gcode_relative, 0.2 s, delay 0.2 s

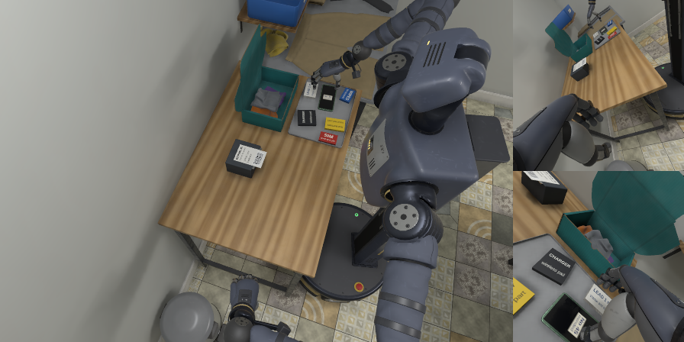R 207 -518 100, 1 0 -100, 100 1 1, 78, tips 15 0 124, 21 93 125, 4 93 125, -13 94 122, -27 92 108. L 427 383 193, 1 0 -100, -3 100 0, 38, tips 15 -20 125, 21 -73 125, 4 -73 126, -13 -73 121, -28 -76 109. Base. Camera 386 500 1217, 6 -46 -89, -99 -11 -1

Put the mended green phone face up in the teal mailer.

T1 G91 G1 X-5.7 Y-0.7 Z-17.7 A0.1 B0.2 C-1.9 S77.9
T2 G91 G1 X0.0 Y0.0 Z0.0 A0.0 B0.0 C0.0 S38.2
